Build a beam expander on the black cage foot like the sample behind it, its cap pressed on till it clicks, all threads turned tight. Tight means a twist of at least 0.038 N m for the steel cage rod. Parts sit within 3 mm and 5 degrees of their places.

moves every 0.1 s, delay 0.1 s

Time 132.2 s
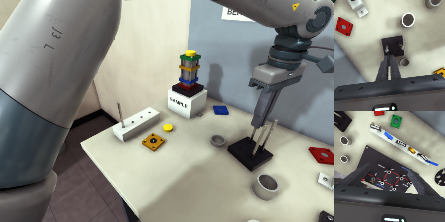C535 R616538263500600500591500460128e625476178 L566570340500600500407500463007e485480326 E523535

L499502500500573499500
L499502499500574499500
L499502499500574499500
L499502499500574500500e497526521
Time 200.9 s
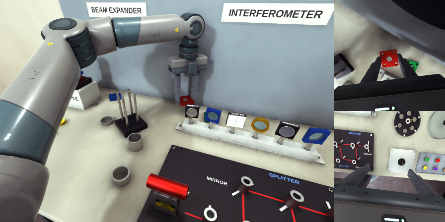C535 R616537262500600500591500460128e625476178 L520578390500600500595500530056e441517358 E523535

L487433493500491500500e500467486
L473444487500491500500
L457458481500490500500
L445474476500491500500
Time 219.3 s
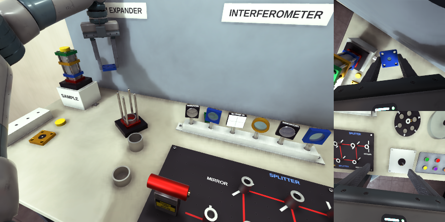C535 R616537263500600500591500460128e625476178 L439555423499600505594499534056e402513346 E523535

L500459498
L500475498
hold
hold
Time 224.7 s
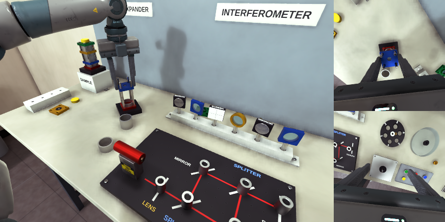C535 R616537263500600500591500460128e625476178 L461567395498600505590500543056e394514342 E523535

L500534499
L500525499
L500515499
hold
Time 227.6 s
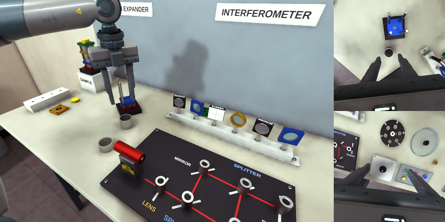C535 R616537263500600500591500460128e625476178 L464569369500600501589500546058e386512336 E523535

L500527498
hold
hold
hold
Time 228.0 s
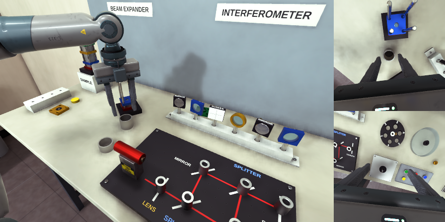C535 R616538263500600500591500460128e625476178 L464578369500600500589500546058e385517337 E523535

hold
L499507499
L498516499
L498525499
L499528499
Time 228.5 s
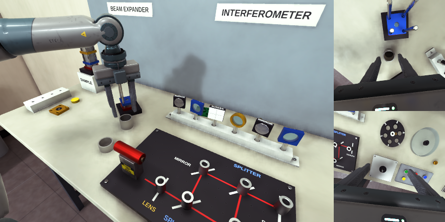C535 R616538263500600500591500460128e625476178 L464580369500600500589500546058e384518337 E523535

L499525499
L499519499
L500511499500500500500
L500505499
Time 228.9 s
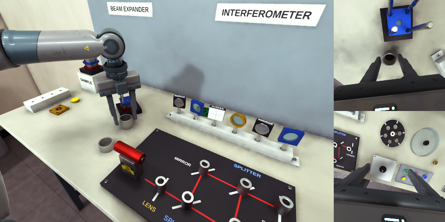C535 R616538263500600500591500460128e625476178 L463589369500600500589500546058e384522338 E523535

hold
L500500499500500500481
hold
hold
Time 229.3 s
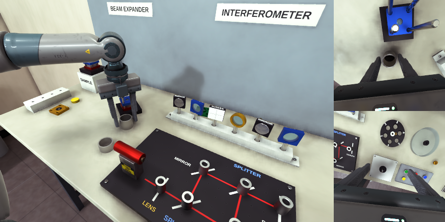C535 R616538263500600500591500460128e625476178 L463590369500600500589500546058e384522339 E523535

hold
L500497499
L500487499e502491498
L500474499500500500504
L500456499
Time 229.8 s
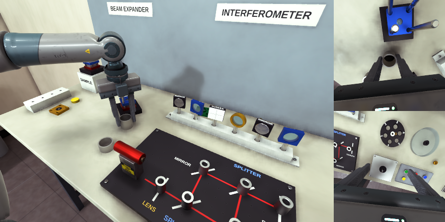C535 R616538263500600500591500460128e625476178 L463590369500600500589500546046e384522338 E523535

L500441499500501500500
L500431499e509472494
L499427500e512469494
L498428507500502501500e515469495
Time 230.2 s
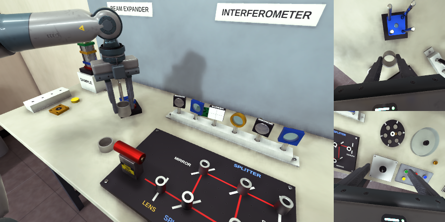C535 R616537263500600500591500460128e625476178 L463573369500600500589500545046e385515337 E523535

L497432518e519472499
L495447536e523479505
L493464551500501500500e527486511
L492484559e527495515
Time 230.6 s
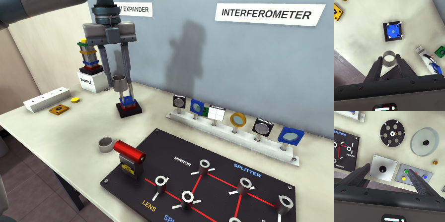C535 R616537263500600500591500460128e625476178 L463551374500600500590500544046e390506336 E523535

L492499557501501500500e524501516
L494511542
L495518525
L498516511
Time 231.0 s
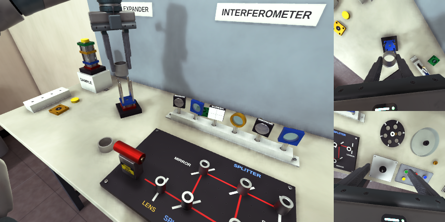C535 R616537263500600500591500460128e625476178 L461547391500600499590500543046e398505340 E523535

hold
hold
hold
hold
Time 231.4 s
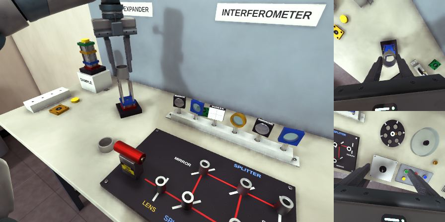C535 R616537263500600500591500460128e625476178 L460552395500600500590500543046e398507341 E523535

L499503499
L499507499
L500510499
L500512499
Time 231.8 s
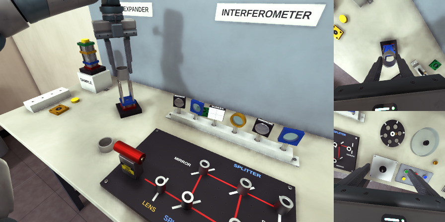C535 R616538263500600500591500460128e625476178 L460554395500600500590500543046e398508341 E523535

L500518499
L499524499
L499533499
L500539499e493515503
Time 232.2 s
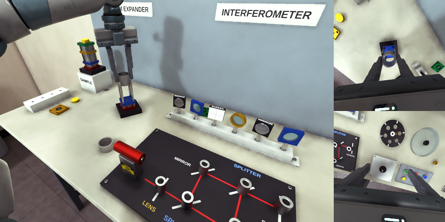C535 R616538263500600500591500460128e625476178 L460560395500600500590500543046e396510342 E523535

L500540499e494515503
L500536499e495513502
L500527499
L500519498
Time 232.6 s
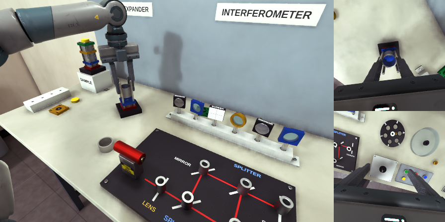C535 R616537263500600500591500460128e625476178 L460573395500600500590500543046e394515343 E523535

L500510499
hold
hold
hold
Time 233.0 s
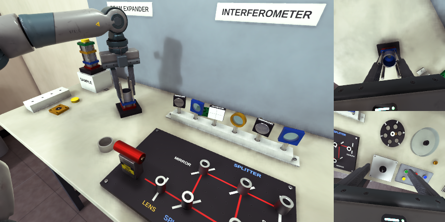C535 R616537263500600500591500460128e625476178 L460577395500600500590500543046e393517343 E523535

hold
L499500499500500500510
hold
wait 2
L500496499
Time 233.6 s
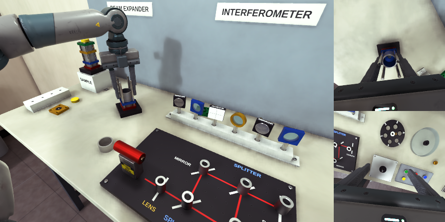C535 R616537263500600500591500460128e625476178 L460577395500600500590500543056e393517343 E523535

L500486499
L500473499
L500456499
L499443499
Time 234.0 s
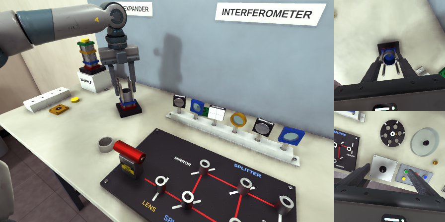C535 R616537263500600500591500460128e625476178 L460572395500600500590500543056e394516343 E523535

L494436498500499500500e511473494
L485439498500497500512e506474491
L467455498500492500500
L449473499500487500500
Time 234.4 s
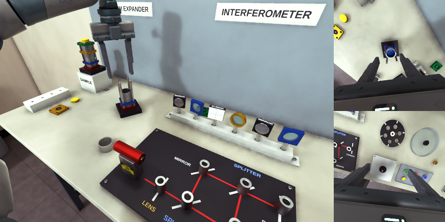C535 R616537263500600500591500460128e625476178 L457553395501600500589499545068e396509341 E523535

L436489499500484500500
L431496499500482501500
L430499498500482501500e466513480
L431499498500482501500
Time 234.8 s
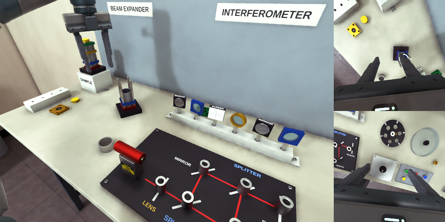C535 R616537263500600500591500460128e626476178 L438548396501600500580499560068e387510335 E523535

L431499498500483500500
L430499498500483501500
L430500498500482501500
L431502498500482501500
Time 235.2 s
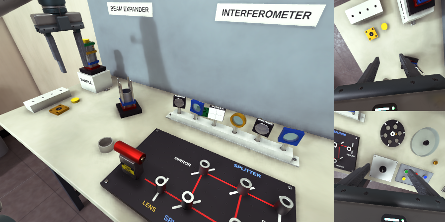C535 R616538263500600500591500460128e626476178 L415548396501600500567500574068e377515329 E523535

L434509498500481501500e479515484
L439518498500481501500
L451530498500485501500
L464541498
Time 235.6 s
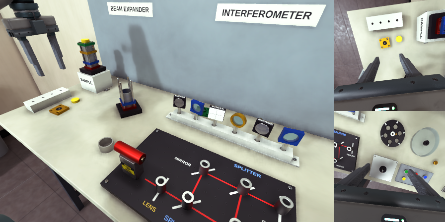C535 R616538263500600500591500460128e626476178 L394552396500600500549500587068e369521324 E523535

L478549499
L489553499
L496554499
L499553499
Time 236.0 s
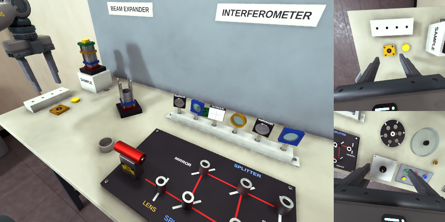C535 R616538263500600500591500460128e626476178 L386569396500600500545500589068e363530320 E523535

L500547498
L500538498
L500523499
L501511499
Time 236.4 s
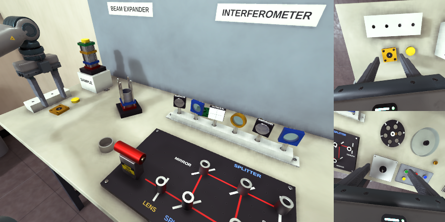C535 R616538263500600500591500460128e626476178 L386584396500600500545500589068e360538318 E523535

hold
hold
hold
L501508498
L501517498
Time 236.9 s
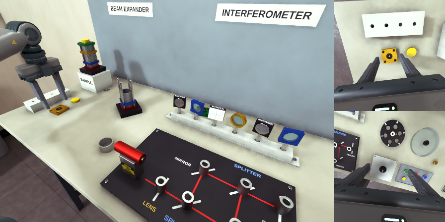C535 R616538263500600500591500460128e626476178 L386586396500600500545500589068e359539318 E523535

L501522498
L501520499
L501513499
hold
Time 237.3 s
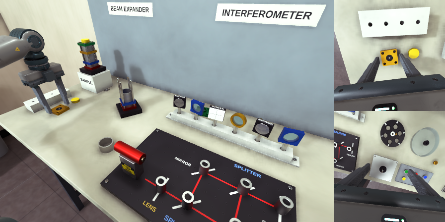C535 R616538263500600500591500460128e626476178 L386592396500600500545500589068e359541317 E523535

hold
L500499498500500500481
hold
hold
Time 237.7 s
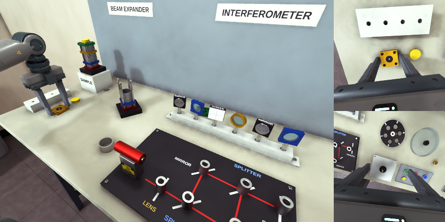C535 R616538263500600500591500460128e626476178 L386594396500600500545500589055e358542317 E523535

hold
L500497499
L500487499500502500500e502492501
L501474499500503500500
L501455499500506500500
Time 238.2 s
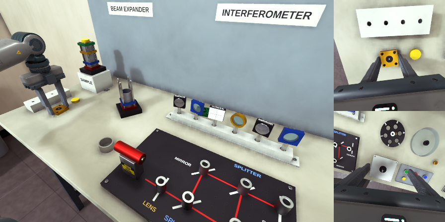C535 R616538263500600500591500460128e626476178 L386593395500600500545500589056e358541317 E523535

L501440499500509500500
L501430499500511500500
L502427499500512500500
L509427499500513500500e519462512
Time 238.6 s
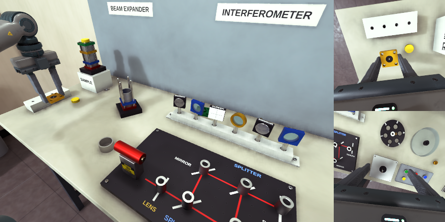C535 R616537263500600500591500460128e626476178 L386577396500600500553500585056e361535319 E523535

L519432498500514501500
L537446498500514501500
L553462498500514501500
L565479499500514500500
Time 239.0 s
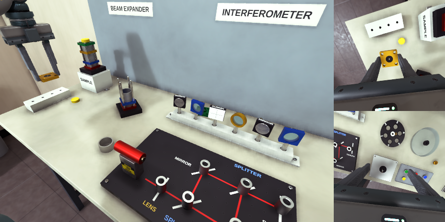C535 R616537263500600500591500460128e626476178 L391555396500600500565500576056e367523323 E523535

L571490499500513500500e524480517
L573496499500512499500e525481517
L574498499500512499500e528481518
L574499499500512499500e531483520
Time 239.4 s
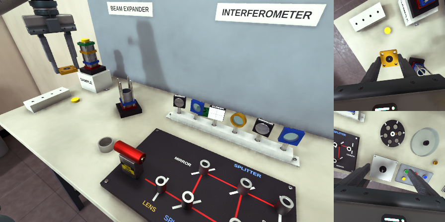C535 R616537263500600500591500460128e626476178 L413550395499600500576501565056e375516328 E523535

L574499499500512499500e534483521
L574499499500512499500e537483522
L573500499500512499500e539484521
L569502499500511499500e539487521
